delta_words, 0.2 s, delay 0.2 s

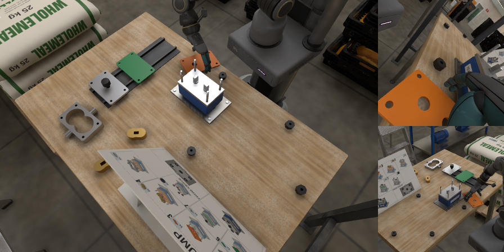R 29 735 647, 1 100 -2, 45 -2 -89, 81, tips 13 -22 97, 18 98 99, 3 99 99. Base. Camera 1603, -2 90 44, 100 2 0

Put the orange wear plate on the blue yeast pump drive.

R down 4 tipaway 0t500504502i501499500m500498501
